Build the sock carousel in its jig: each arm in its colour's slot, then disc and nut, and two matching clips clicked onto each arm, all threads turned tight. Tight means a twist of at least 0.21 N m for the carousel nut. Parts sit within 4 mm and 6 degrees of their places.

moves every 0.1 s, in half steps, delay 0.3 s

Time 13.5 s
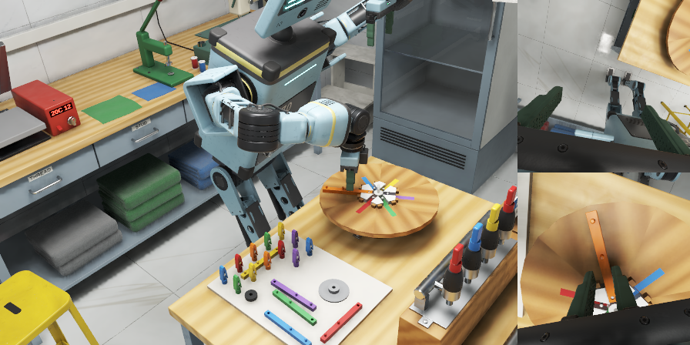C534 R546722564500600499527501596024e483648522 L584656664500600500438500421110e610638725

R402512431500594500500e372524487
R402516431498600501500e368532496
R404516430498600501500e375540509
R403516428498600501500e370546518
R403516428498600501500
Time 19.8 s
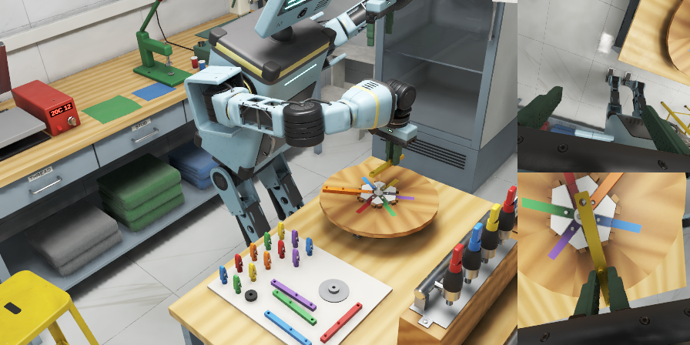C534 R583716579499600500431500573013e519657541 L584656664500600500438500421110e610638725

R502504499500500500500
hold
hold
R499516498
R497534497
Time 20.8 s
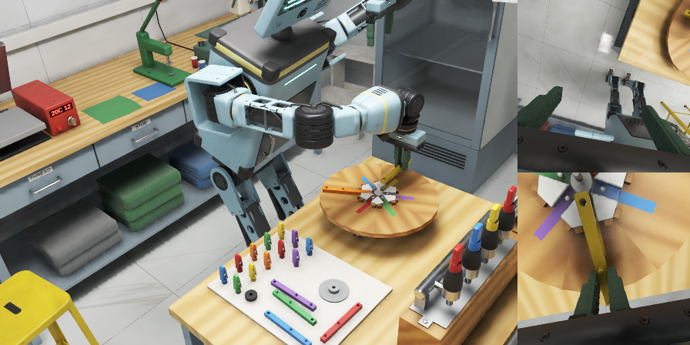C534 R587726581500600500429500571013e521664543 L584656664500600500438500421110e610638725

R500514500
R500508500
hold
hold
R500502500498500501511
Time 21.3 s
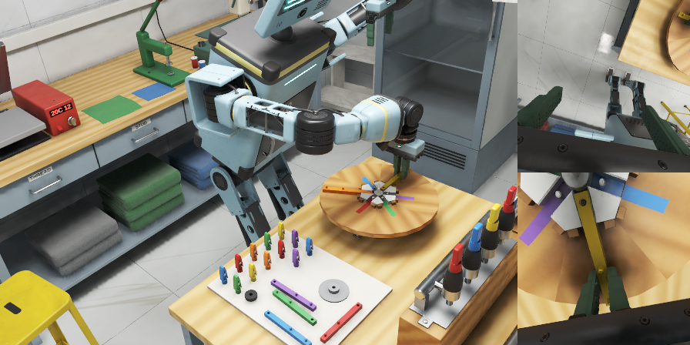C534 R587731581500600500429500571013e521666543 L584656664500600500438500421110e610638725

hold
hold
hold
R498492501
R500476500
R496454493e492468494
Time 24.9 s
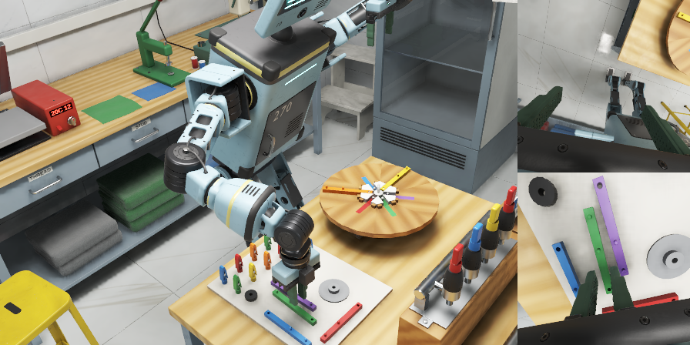C534 R503741475500600499576500565019e441669518 L584656664500600500438500421110e610638725

R498542501
R500536500
R500520500
R500508500
hold
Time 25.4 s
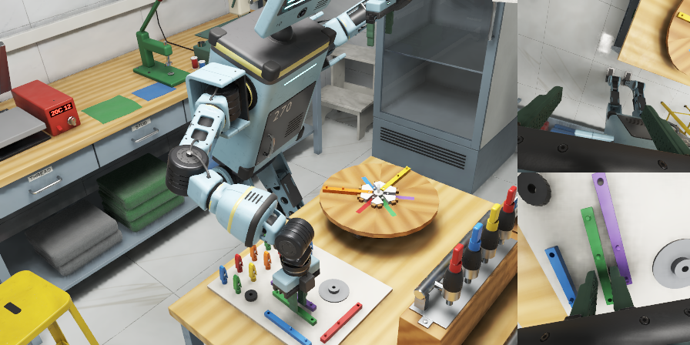C534 R503749475500600500575500566019e443672517 L584656664500600500438500421110e610638725

hold
R500500500500500500481
hold
hold
hold
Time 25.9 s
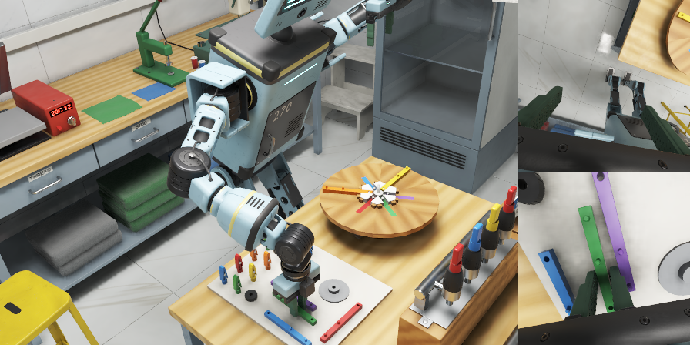C534 R503751475500600500575500566014e443672517 L584656664500600500438500421110e610638725

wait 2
R500484500
R501464502
R505440503e489476502
R513426512500498500500e493472501
R539430538500482500500e504476499
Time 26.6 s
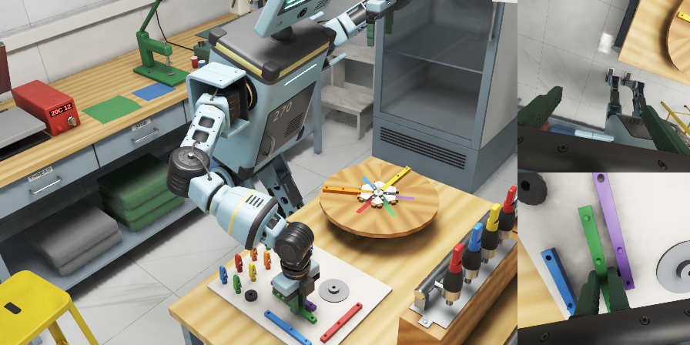C534 R503747475500600500575500566013e442671517 L584656664500600500438500421110e610638725

R563446562500462500500
R576468574501432502500
R580478576503408500500
R579486577503396500500
R577486576502394499500e554488495
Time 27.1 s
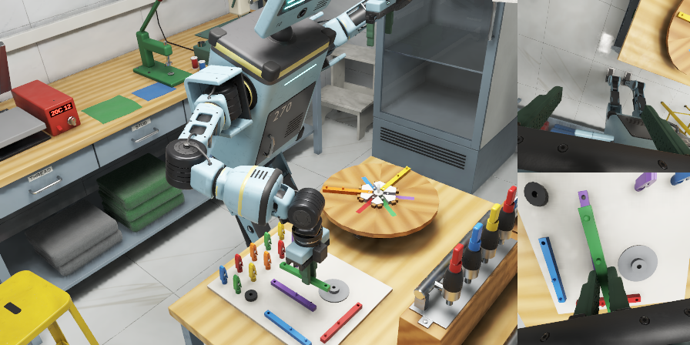C534 R515732487500600499552501585013e445666517 L584656664500600500438500421110e610638725

R577486576502394499500e561486497
R577486576502394499500e564488500
R577486579502394499500e568494502
R577486576502394499500e572490506
R576488574500396500500
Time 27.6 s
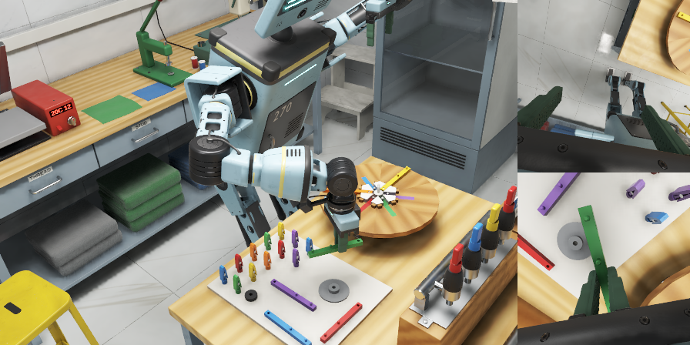C534 R537728508500600500456500590013e461663516 L584656664500600500438500421110e610638725

R579482575502394499500
R577490579501396502500
R579488577502402499500
R572492570502430499500
R560496559500458500500
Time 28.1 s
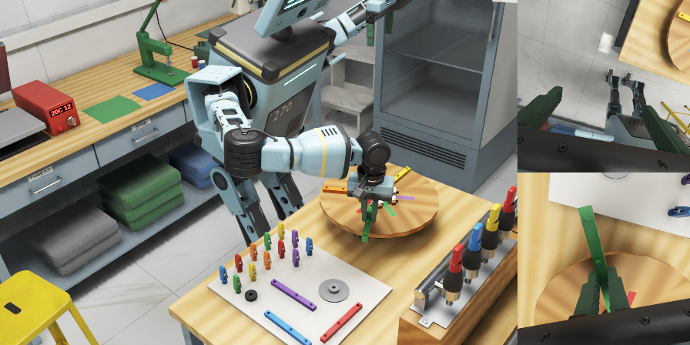C534 R558724529500600500401500511013e483661519 L584656664500600500438500421110e610638725

R537508536499482498500e540498518
R516518515
R503514503
R500504500
hold
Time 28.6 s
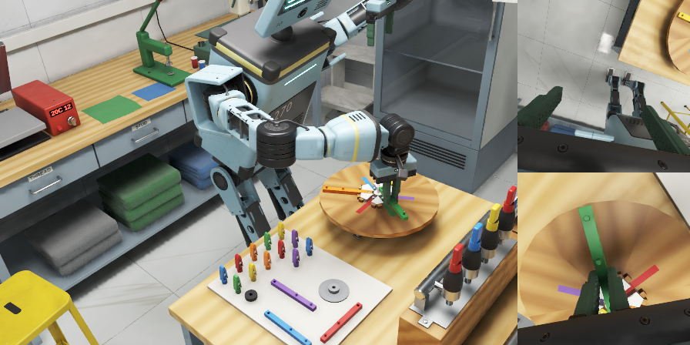C534 R571725542500600499403500474013e497662525 L584656664500600500438500421110e610638725

hold
R499510498
R500520497
R500522497
R500518500
R500516500
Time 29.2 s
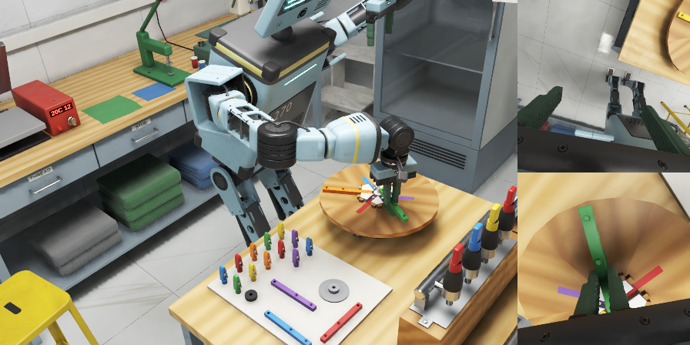C534 R571727542500600500403500474013e497663525 L584656664500600500438500421110e610638725

R500516500
hold
hold
R500502500501500502500
hold
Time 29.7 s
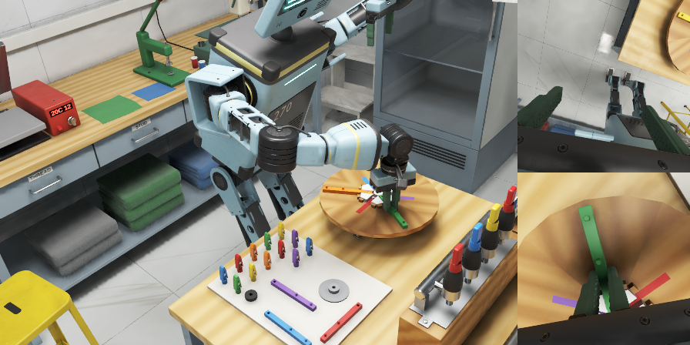C534 R572731542500600499403500475013e497665525 L584656664500600500438500421110e610638725

hold
R500502500501500502511
hold
hold
R500498500502500499500
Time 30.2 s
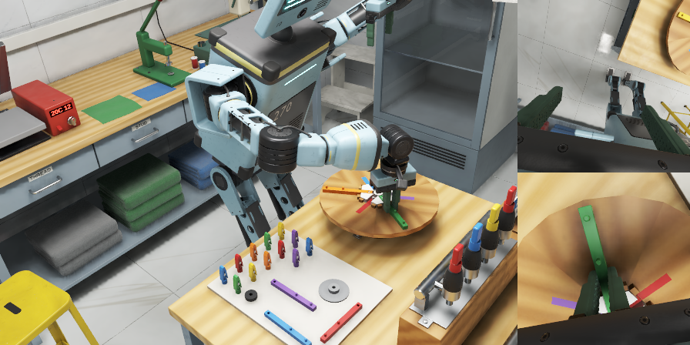C534 R572731542500600499403500475013e498665525 L584656664500600500438500421110e610638725

R500496500
R500486500
R500470500
R498454494
R491448484
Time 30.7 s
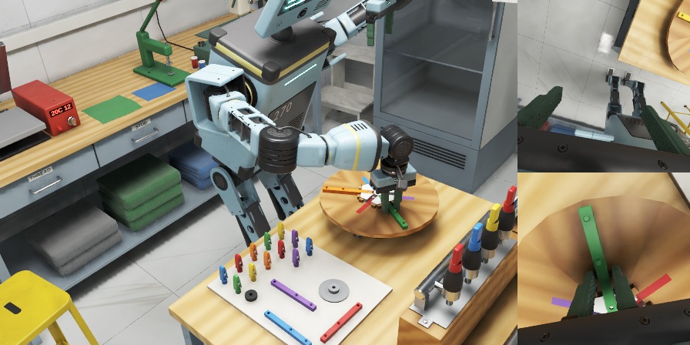C534 R572731542500600500403500475024e497665525 L584656664500600500438500421110e610638725

R475464456500506500500
R459488426500514500500
R449508406500528500500e442502476
R446522399500542500500e442504479
R443526396498550501500
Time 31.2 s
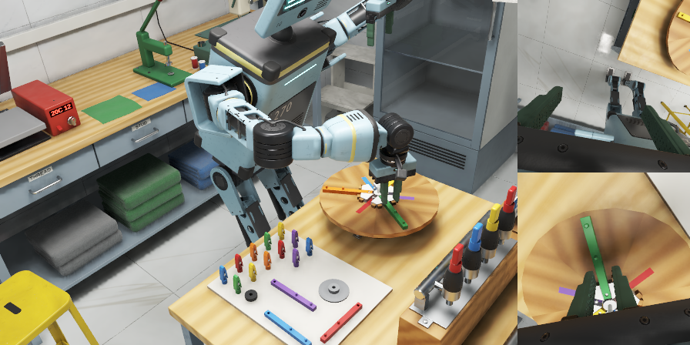C534 R568721535500600500402500478024e490661522 L584656664500600500438500421110e610638725

R443526396498552501500
R444528397500552500500
R444528397500550500500
R444528397498550501500
R444526397498550501500
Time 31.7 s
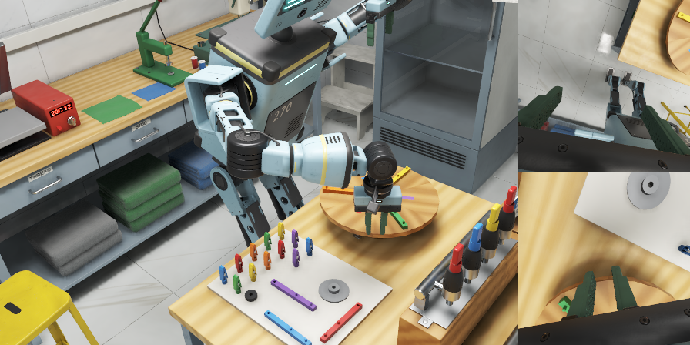C534 R552727507500600500402500520024e476664517 L584656664500600500438500421110e610638725

R444526397500550500500
R447526400499546498500
R452528412497534500500
R462526429498518501500
R477526459498506501500
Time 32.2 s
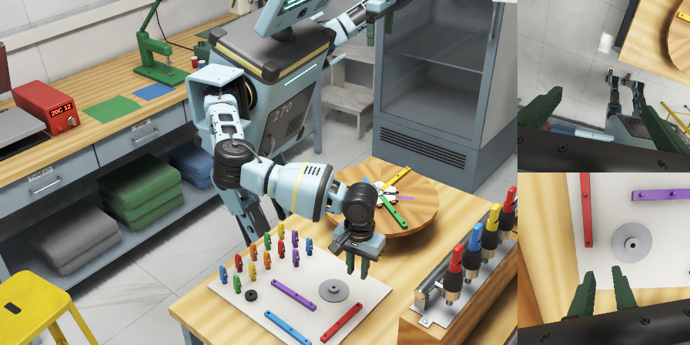C534 R537734479500600501422500563024e471669516 L584656664500600500438500421110e610638725

R493524483
R499514496
hold
R500500500
hold
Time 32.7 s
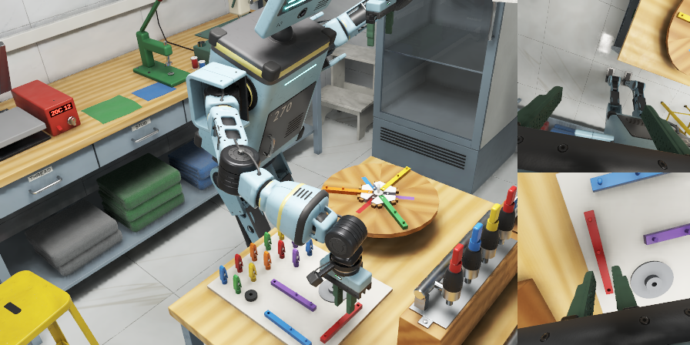C534 R530741466500600500431500572024e474673517 L584656664500600500438500421110e610638725

R500502500
R500512500
R500522500500502500500
R500536497
R502544499
R500536500
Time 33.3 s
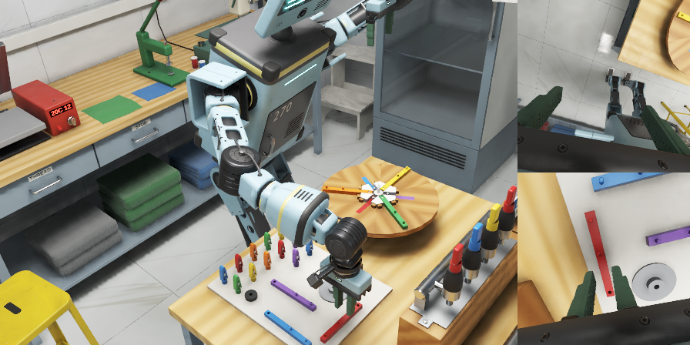C534 R529743466500600500431500572024e474674517 L584656664500600500438500421110e610638725

R500520500
R500508500
Re503494500
hold
R500500500500500500476
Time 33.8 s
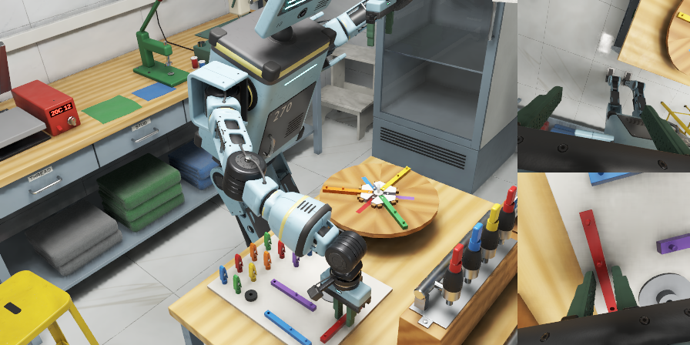C534 R530751465500600500431500573024e476678518 L584656664500600500438500421110e610638725

hold
R500500500
hold
hold
hold
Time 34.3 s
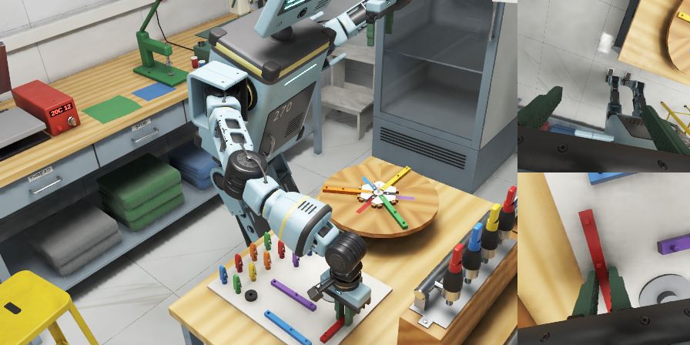C534 R530751465500600500431500573013e476678518 L584656664500600500438500421110e610638725

R500484500
R501464502
R505436514
R508418533
R517424565
R526446594
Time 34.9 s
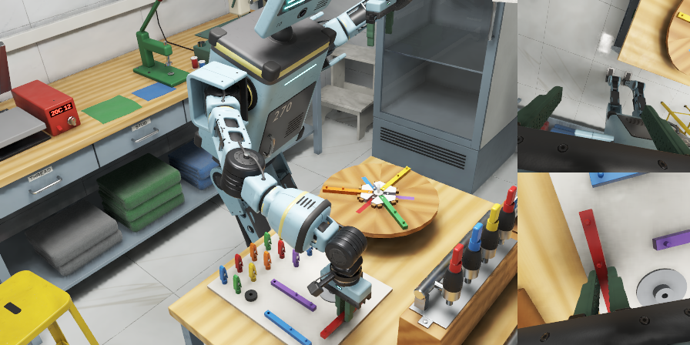C534 R530744467500600500431500573013e473673517 L584656664500600500438500421110e610638725

R531464611503498500500
R535476618e486480499
R536482620e496482501
R535482621500498500500e507484502
R533480620
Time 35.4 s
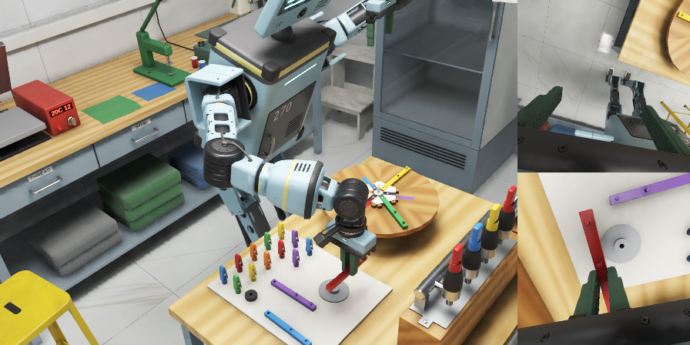C534 R537729492500600500431500572013e465665516 L584656664500600500438500421110e610638725

R533484620
R535484618
R535484618503498500500
R533488610e552484510
R528496595
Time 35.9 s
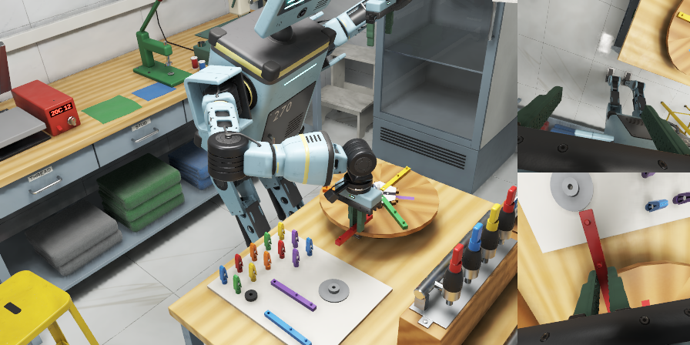C534 R547725525500600499430501571013e471662517 L584656664500600500438500421110e610638725

R519506564500500500500
R509514532
R502512511
hold
hold
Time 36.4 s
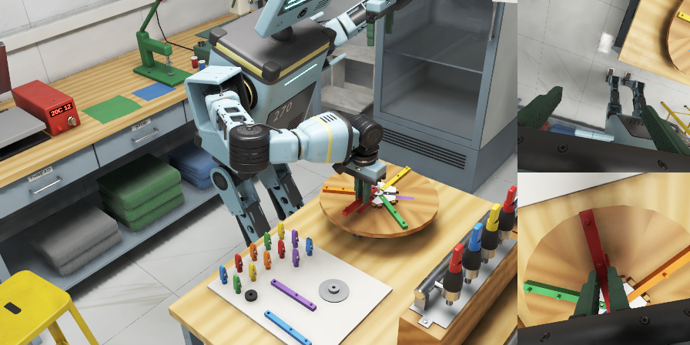C534 R553724546500600500429500571013e482660519 L584656664500600500438500421110e610638725

hold
R502510499
R502520496
R500524497
R500520500
R498518501
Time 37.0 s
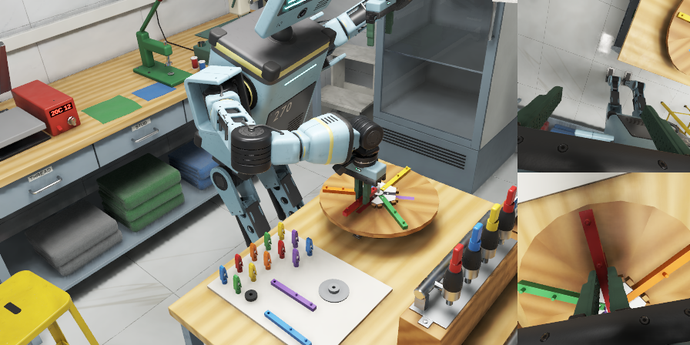C534 R553727546500600500429500571013e482661519 L584656664500600500438500421110e610638725

R500516500
hold
R500502500
hold
hold
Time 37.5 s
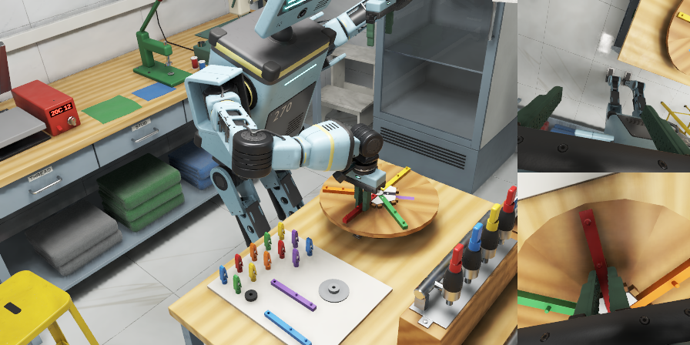C534 R553732546500600500429500571013e482664519 L584656664500600500438500421110e610638725

R500500500500500500511
hold
hold
hold
R500492500
R500476500
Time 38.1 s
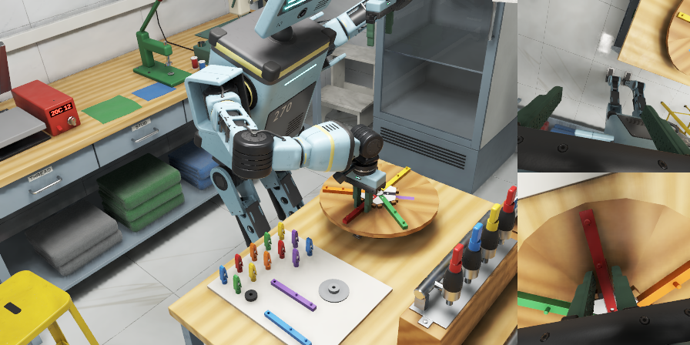C534 R553732546500600500429500571024e482664519 L584656664500600500438500421110e610638725

R494460490
R481448472500504500500
R462456445500516500500
R442482418500534500500e422494486
R431508403500550500500e413502489
R427518399500560500500
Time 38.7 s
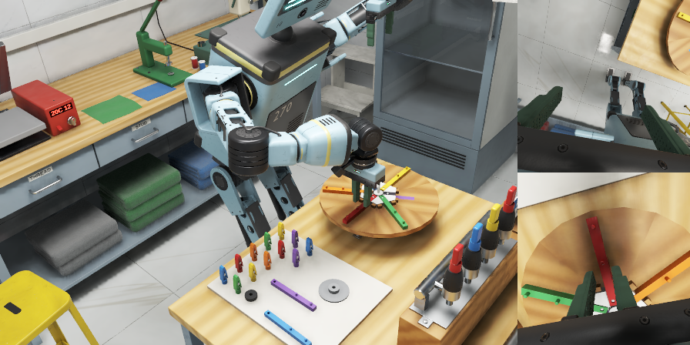C534 R550722542500600500431500573024e475660517 L584656664500600500438500421110e610638725

R427522399498566501500
R429526400498566501500
R430524399500566500500
R429524398500566500500e444510506
R427524399498566501500e456506507
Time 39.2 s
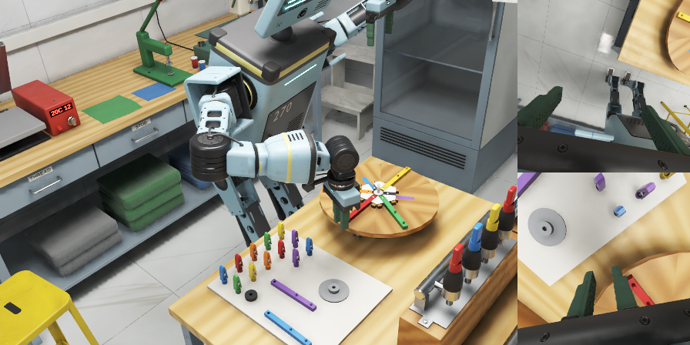C534 R531725515500600500477500597024e452663516 L584656664500600500438500421110e610638725

R427524399498566501500
R429524400498566501500
R429524400498564501500
R431524403498556501500
R436528409498542501500
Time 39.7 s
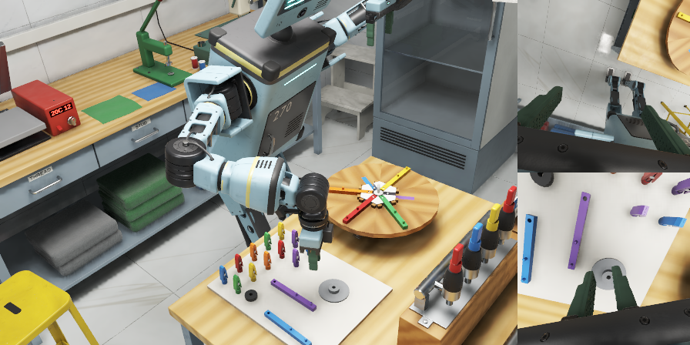C534 R511732487500600500540500592024e441666518 L584656664500600500438500421110e610638725

R452530430499526498500
R472530458
R490520482
R499508496498500501500
R500502500
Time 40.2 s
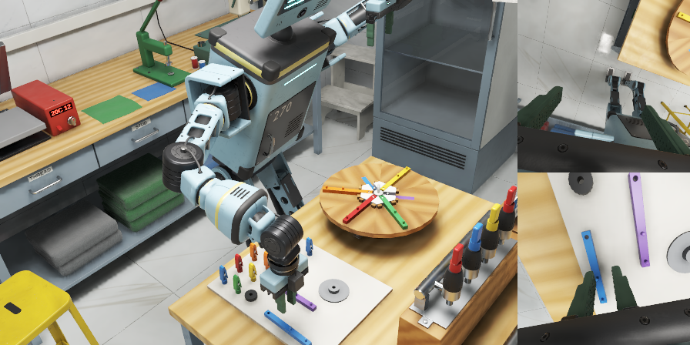C534 R494739464501600500573499568024e441670518 L584656664500600500438500421110e610638725

hold
hold
R500512500
R500524500500498500500e509498498
R500536500e509504498
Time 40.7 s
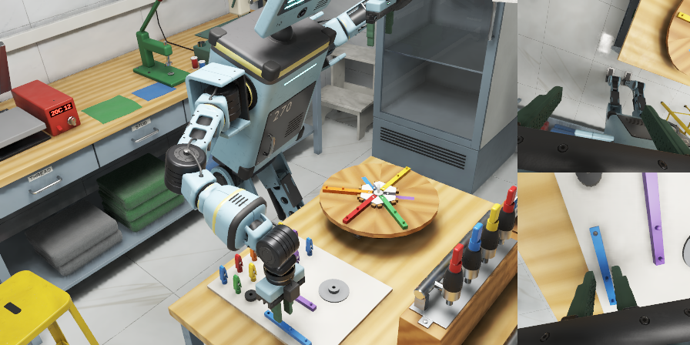C534 R493741463500600500573500568024e441670518 L584656664500600500438500421110e610638725

R500540500
R500536503
R503518500
R500508500
hold
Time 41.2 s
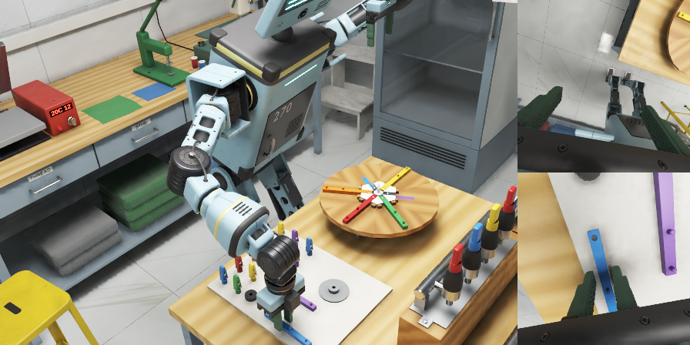C534 R493750463500600500573500569024e443672517 L584656664500600500438500421110e610638725

hold
R500500500500500500476
hold
hold
hold
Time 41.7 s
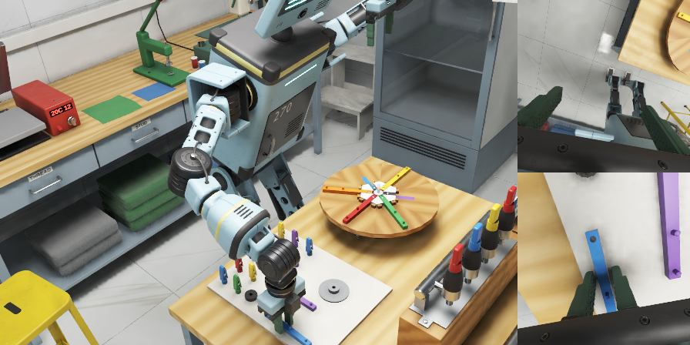C534 R493751463500600500572500569015e444672517 L584656664500600500438500421110e610638725

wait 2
R500484500
R501468502
R509454513
R521448533500496500500
R537450563500482500500
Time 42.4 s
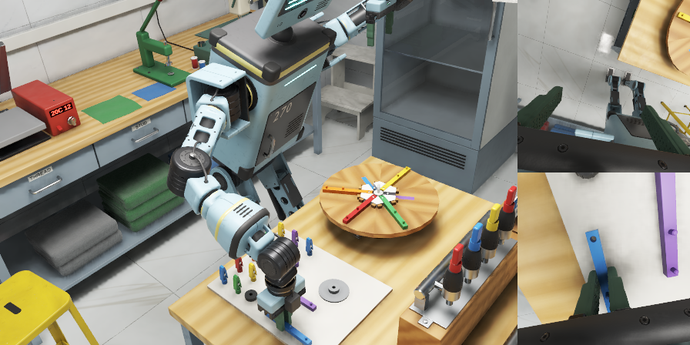C534 R494748463500600500573500569013e443671517 L584656664500600500438500421110e610638725

R551458588501466502500
R559464600503446500500
R561466603502430499500e504486499
R560468605502424499500e511482498
R560468605503420500500
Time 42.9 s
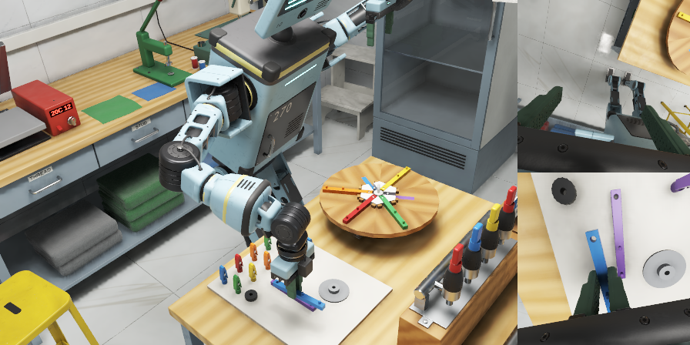C534 R505735482500600500553500585013e438668518 L584656664500600500438500421110e610638725

R563468605503418500500
R563470605503420500500
R561468603502420499500
R560468605500420500500e561478494
R560468605500420500500e571474496
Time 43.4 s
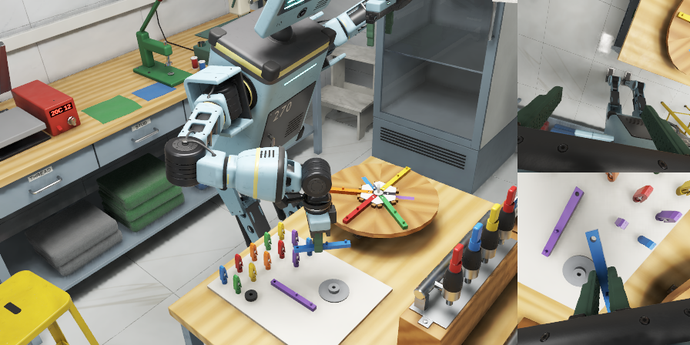C534 R521726511500600500480500598013e445664517 L584656664500600500438500421110e610638725

R561466603503420500500e577476499
R561468603503422500500e583478504
R561466603502422499500
R561468603502420499500
R561468603500422500500
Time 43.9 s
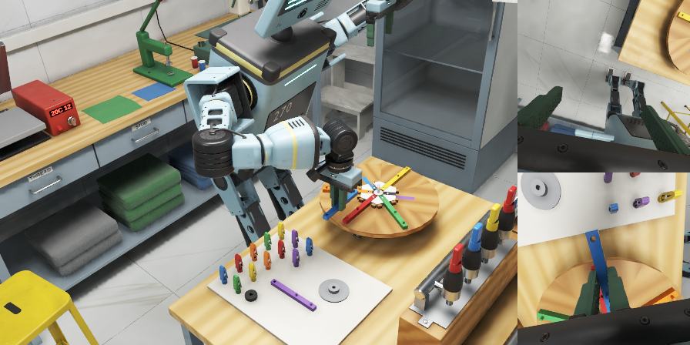C534 R538717539500600500418500557013e465658516 L584656664500600500438500421110e610638725

R561470603500426500500e600478532
R560476602503432500500e595478539
R554494591502450499500
R543520577502470499500
R527554546
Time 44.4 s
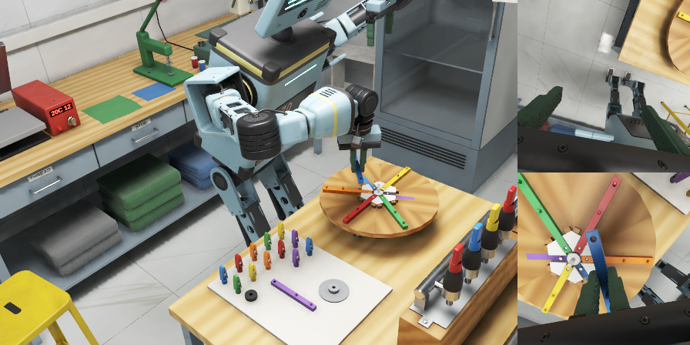C534 R555709568500600500401500488013e492652524 L584656664500600500438500421110e610638725

R510574518500498500500
R501566504
R500544500
R500520500
hold
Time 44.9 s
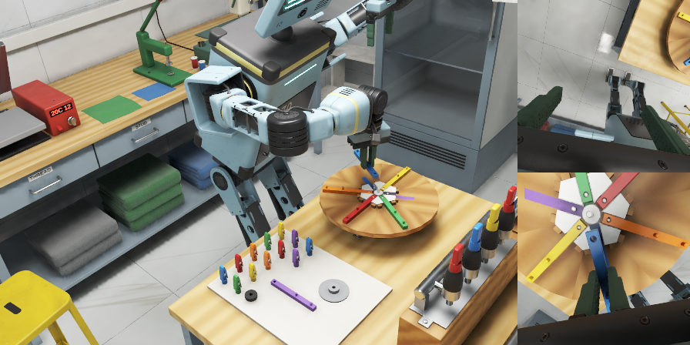C534 R562723579500600500403500474013e504659529 L584656664500600500438500421110e610638725

hold
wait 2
R499510498500498500500
R499520498
R497522500
R500518500
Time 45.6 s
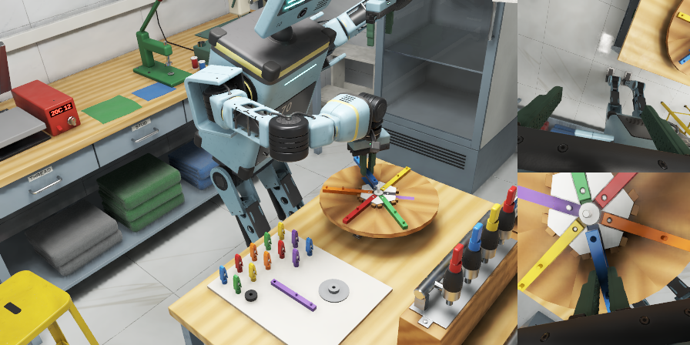C534 R562725579500600500403500474013e504661529 L584656664500600500438500421110e610638725

R500518500
R500516500
R500508500
hold
hold
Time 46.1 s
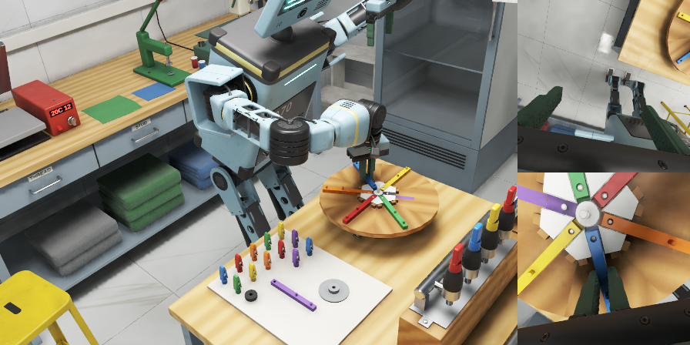C534 R561731579500600500404500474013e504664529 L584656664500600500438500421110e610638725

R500500500500500500511
hold
hold
hold
R500492500
